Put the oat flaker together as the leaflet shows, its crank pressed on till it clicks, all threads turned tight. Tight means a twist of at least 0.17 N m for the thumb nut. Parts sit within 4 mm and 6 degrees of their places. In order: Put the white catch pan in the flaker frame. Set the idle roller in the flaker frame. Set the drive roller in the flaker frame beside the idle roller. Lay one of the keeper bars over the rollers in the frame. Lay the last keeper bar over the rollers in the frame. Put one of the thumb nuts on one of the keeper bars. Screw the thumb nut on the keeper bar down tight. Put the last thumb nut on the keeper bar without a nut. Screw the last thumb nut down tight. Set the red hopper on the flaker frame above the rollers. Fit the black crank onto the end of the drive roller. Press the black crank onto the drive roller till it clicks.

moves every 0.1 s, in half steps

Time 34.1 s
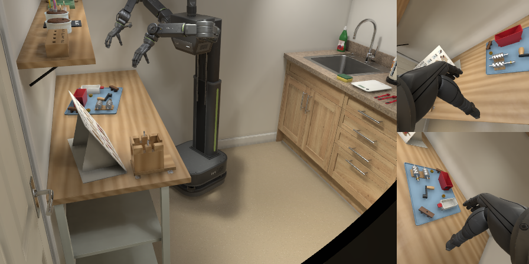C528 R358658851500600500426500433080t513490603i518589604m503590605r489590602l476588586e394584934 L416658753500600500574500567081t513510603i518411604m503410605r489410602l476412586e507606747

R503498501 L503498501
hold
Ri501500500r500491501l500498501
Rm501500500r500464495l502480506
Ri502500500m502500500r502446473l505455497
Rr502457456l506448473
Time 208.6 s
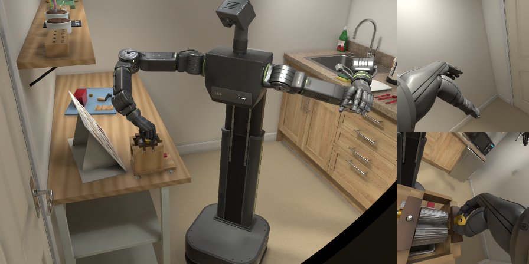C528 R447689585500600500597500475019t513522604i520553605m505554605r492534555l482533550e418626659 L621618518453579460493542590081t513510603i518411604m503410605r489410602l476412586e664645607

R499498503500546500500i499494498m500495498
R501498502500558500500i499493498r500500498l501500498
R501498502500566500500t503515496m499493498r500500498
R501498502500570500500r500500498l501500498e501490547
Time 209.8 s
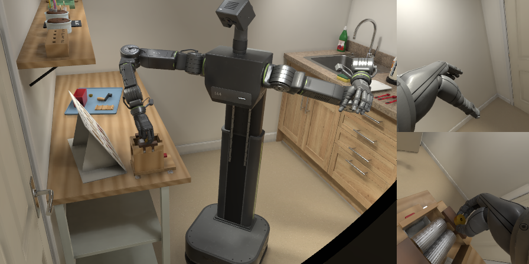C528 R447689585500600500554500416015t508525604i520552605m505553604r492535548l482534543e418624673 L621617518453579460493542590081t513510603i518411604m503410605r489410602l476412586e664645607

R502498503t501499500i501500500m500500499r500499501
Rt501499500i500501500m500501500
Rt501498500i500502500m500502500l500499500
Rt501498500i500503500m500502500
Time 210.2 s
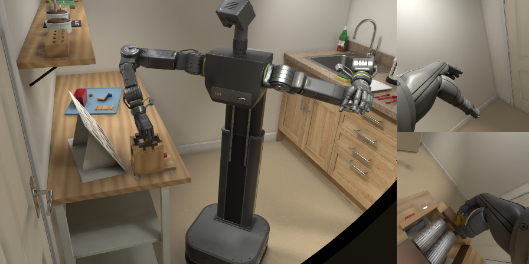C528 R447689585500600500554500416019t507522604i521554605m505555604r492534549l482533544e418624673 L621618518453579460493542590081t513510603i518411604m503410605r489410602l476412586e664645607

Rt502495500i500507500m500506500r500500501l500500501
R501500502t504493500i500508500m500507500r500500503l501500501
Rt504495501i499506500m500506501l500501503
Rl500500503
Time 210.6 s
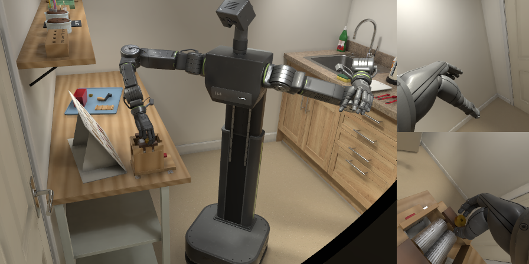C528 R447689585500600500554500416033t511516604i521562605m505561605r492533551l482533546e418624673 L621618518453579460493542590081t513510603i518411604m503410605r489410602l476412586e664645607

Rr500500502
Rt501501500
Rr500500502l500500501
Rr500500502l500500501
Rl500500501
Rr500500502l501500502
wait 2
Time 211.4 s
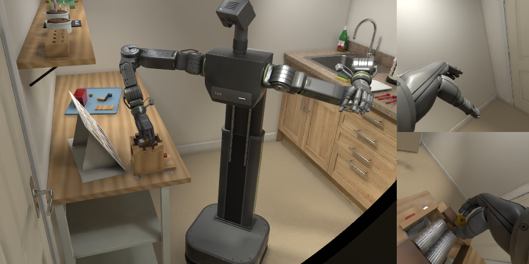C528 R447689585500600500554500416034t512516605i520562605m505562605r492533556l482533550e418624673 L621618518453579460493542590081t513510603i518411604m503410605r489410602l476412586e664645607

R499488503
R499474503t500499500i500501500m500501500
R499450503
R501434502
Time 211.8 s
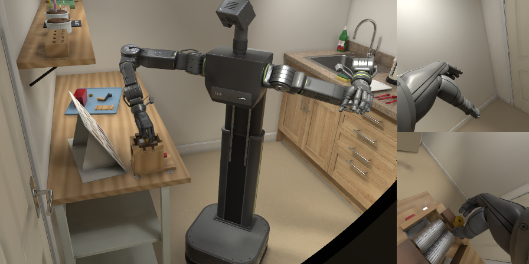C528 R447686585500600500554500416035t512516605i520563605m505563605r492533556l482533550e418624674 L621618518453579460493542590081t513510603i518411604m503410605r489410602l476412586e664645607

R501432502
R501446502
R499466503
hold
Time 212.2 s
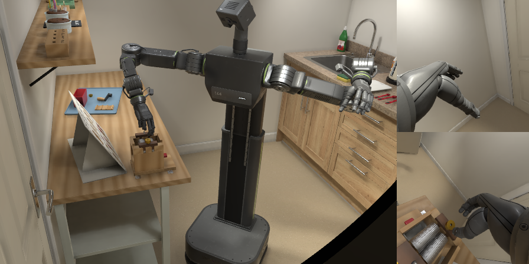C528 R447676585500600500554500416035t512515605i520563605m505563605r492533556l482533550e418623676 L621618518453579460493542590081t513510603i518411604m503410605r489410602l476412586e664645607

hold
hold
hold
R501498502 B499498498
B495490493
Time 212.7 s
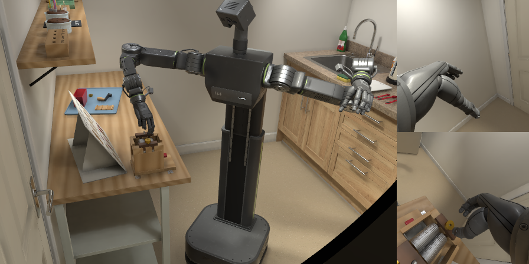C528 R447676585500600500554500416035t512515605i520563605m505563605r492533556l482533550e418622676 L621618518453579460493542590081t513510603i518411604m503410605r489410602l476412586e663645607

B489479486
B484468479
B479458472
B474450466
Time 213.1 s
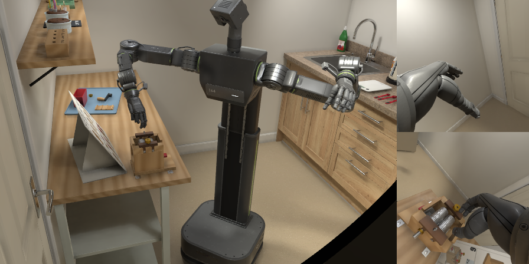C528 R435675602500600500549500413035t512515605i520563605m505563605r492533556l482533550e411623695 L605618525451579463498542591081t513510603i518411604m503410605r489410602l476412586e652645611

B471445462
B469442460
B468441459
B469442459
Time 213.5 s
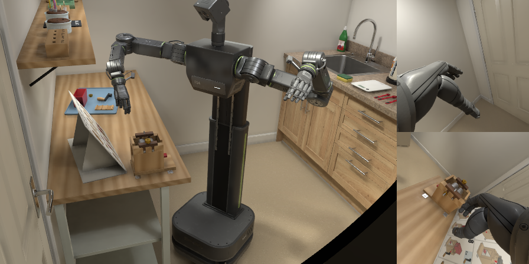C528 R413676638500600500539500408035t512515605i520563605m505563605r492533556l482533550e401622732 L573618542447579468509542590081t513510603i518411604m503410605r489410602l476412586e630645622

B471445462
B474450466
B477457471
B482466476
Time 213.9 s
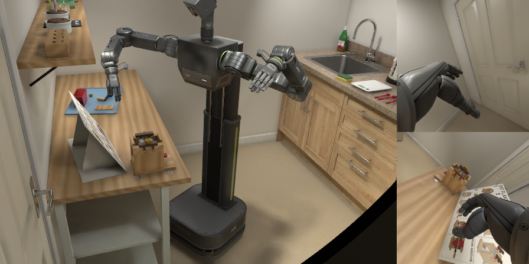C528 R397676672500600499529499404035t512515605i520563605m505563605r492533556l482533550e394622766 L546617561444579474518542589081t513510603i518411604m503410605r489410602l476412586e612645633

B488477483
B494488491
B498494496
B498489493
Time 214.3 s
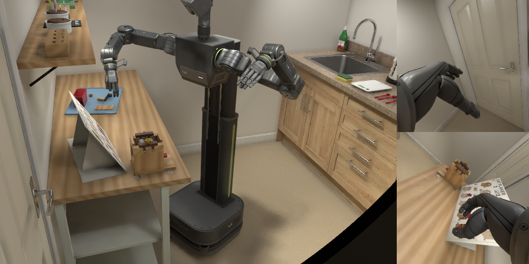C528 R394675683500600500526500403035t512515605i520563605m505563605r492533556l482533550e393622777 L539617566443579476521542588081t513510603i518411604m503410605r489410602l476412586e606645637

B497477486
B494464478
B492454471
B490446466
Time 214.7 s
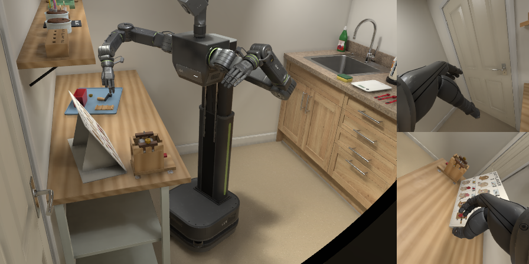C528 R384676699500600500520500402035t512515605i520563605m505563605r492533556l482533550e389623796 L522618575442579479526542587081t513510603i518411604m503410605r489410602l476412586e593645643

B489440462
B488436460
B487435459
B488437460
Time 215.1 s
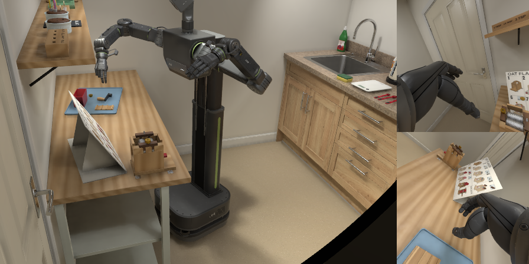C528 R366676737500600500509500400035t512515605i520563605m505563605r492533556l482533550e383622831 L489618597440579486536542583081t513510603i518411604m503410605r489410602l476412586e568645656

B489440462
B490445465
B491453470
B493463476
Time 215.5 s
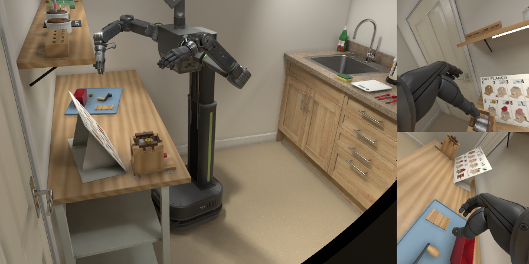C528 R354676772500600499498499400035t512515605i520563605m505563605r492533556l482533550e381622863 L462617621439579492544542579081t513510603i518411604m503410605r489410602l476412586e547645670

B496474484
B498486491
hold
hold
